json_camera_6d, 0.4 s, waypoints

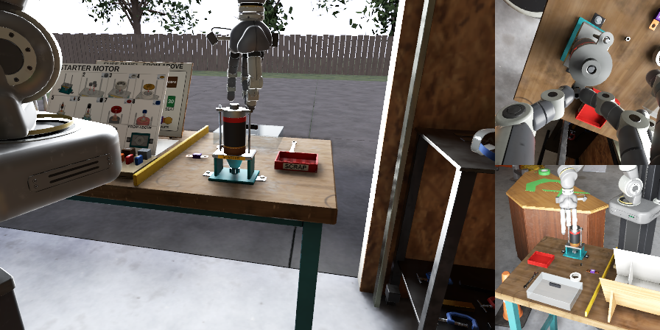R 5 -161 808, -1 94 33, -22 -33 92, 5, tips 0 -16 175, 30 94 176, 0 12 177, -30 94 176. Base. Camera 329, 1 -94 -34
{"arm": {"position": [0.005, -0.161, 0.808], "rotation": [-0.976, 0.060, -0.208, -0.216, -0.329, 0.919], "gripper": 0.005, "thumb": [0.000, -0.016, 0.175], "index": [0.030, 0.094, 0.176], "middle": [0.000, 0.012, 0.177], "ring": [-0.030, 0.094, 0.176]}, "base": [0.000, 0.000, 0.000]}

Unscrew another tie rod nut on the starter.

{"arm": {"position": [0.006, -0.161, 0.808], "rotation": [-0.519, 0.281, -0.807, -0.855, -0.183, 0.486], "gripper": 0.000, "thumb": [0.000, -0.008, 0.172], "index": [0.030, 0.094, 0.176], "middle": [0.000, 0.002, 0.173], "ring": [-0.030, 0.094, 0.176]}, "base": [0.000, 0.000, 0.000]}
